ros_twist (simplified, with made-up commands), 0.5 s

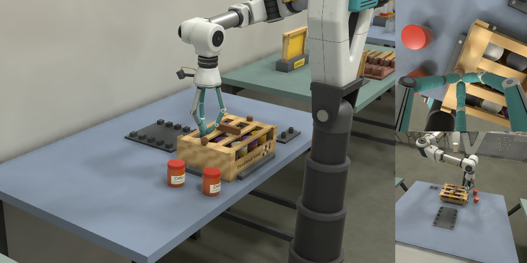R 384 49 146, 0 0 -100, -12 -99 0, 3, tips 0 -9 200, 7 3 199, -7 4 199. Base. Camera -561 1389 800, 55 -75 -37, -80 -60 3

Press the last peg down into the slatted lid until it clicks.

twist: {linear: {x: 0.000, y: -0.002, z: -0.031}, angular: {x: 0.00, y: 0.00, z: 0.00}}
gripper: {position: 0.004}
thumb: {thumb_x: 0.000, thumb_y: 0.000, thumb_z: 0.000}
index: {index_x: 0.000, index_y: 0.000, index_z: 0.000}
middle: {middle_x: 0.000, middle_y: 0.000, middle_z: 0.000}
cmd_vel: {linear: {x: 0.000, y: 0.000}, angular: {z: 0.000}}
